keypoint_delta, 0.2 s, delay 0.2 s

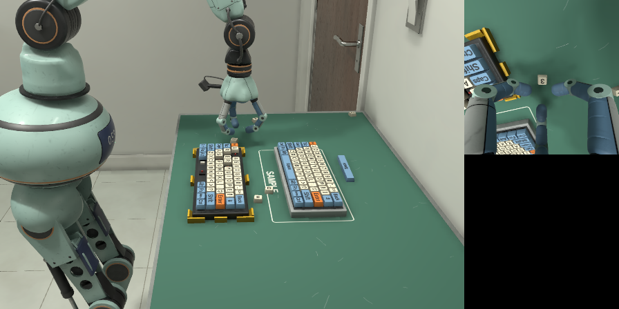R 15 498 1170, -1 100 -1, 70 1 71, 35, tips 0 -26 133, 23 13 133, -22 13 133. Base. Camera 540, 0 43 90, 100 0 0

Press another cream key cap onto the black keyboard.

R499506499505501507499500500t500503500i498498500m502499500 B500500500
